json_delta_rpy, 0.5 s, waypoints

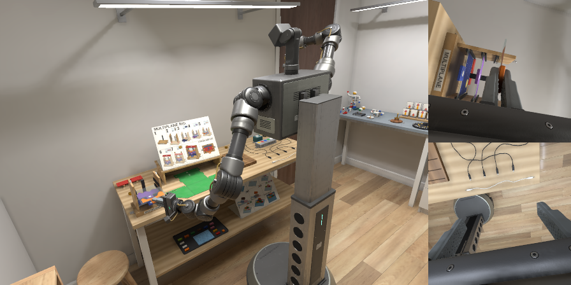R 427 -467 533, 0 0 -100, 0 -100 0, 110. L 318 681 137, 86 51 0, 0 0 100, 6. Base. Camera -723 960 840, 78 -50 -37, -56 -82 -8

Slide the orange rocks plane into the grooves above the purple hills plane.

{"right": {"position": {"x": -0.2, "y": -0.3, "z": 0.0}}, "left": {"position": {"x": 13.3, "y": -1.7, "z": -0.9}, "rotation": {"roll": 0.3, "pitch": -0.4, "yaw": 0.5}, "grip": 0.00}}
